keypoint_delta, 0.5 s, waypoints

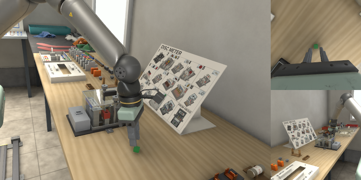R 35 371 503, 19 98 -6, -27 -1 -96, 26. Base. Camera 414, 4 38 92, 99 -10 0

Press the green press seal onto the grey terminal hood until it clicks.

R500513500502499499501499499 B500500500
